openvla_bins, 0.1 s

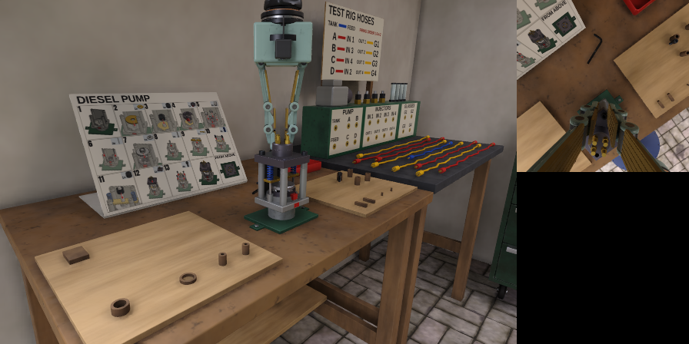R 50 -76 746, 0 97 25, 100 0 -1, 19. Camera 283, 1 -97 -26

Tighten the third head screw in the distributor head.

130 129 128 128 116 124 27
